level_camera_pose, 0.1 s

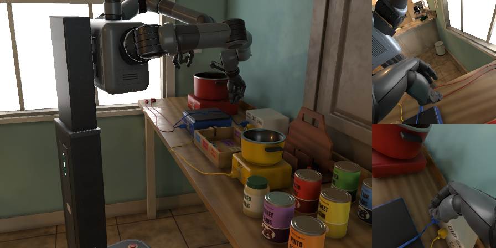R 224 437 1716, -12 98 -14, 67 18 72, 0, tips 17 43 122, 24 54 125, 6 51 124, -13 41 60. L -10 280 1789, -6 96 28, 95 -3 30, 33, tips 17 -22 124, 26 -71 124, 6 -71 124, -13 -40 67. Base. Camera 574, 0 31 95, 100 -1 0
R556609679488598486567518572000t500500500i500500500m500500500r500500500 L497570697494596528595497530033t500500500i500500500m500500500r500500500 B500500500

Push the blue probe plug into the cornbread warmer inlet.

R556609679488598487567518572000t500502499i500499500r500500501 L495571693501596528600498503033i500501500
